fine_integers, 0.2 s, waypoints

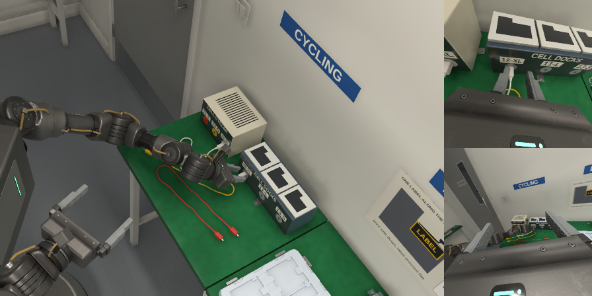R 393 -83 553, 51 85 -7, 85 -52 -4, 110. L 741 371 80, 74 37 -56, 45 -89 0, 34. Base. Camera 529 -609 1486, 8 61 -79, 99 5 14
39341,-8279,55318,-16707,-8956,-15194,11000,74065,37111,7990,-25285,-5959,-13473,3373,0,0,0

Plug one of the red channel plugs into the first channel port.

39363,-8265,55315,-16711,-8954,-15197,11000,73471,34651,8714,-26394,-3640,-14057,3373,-3,0,-1
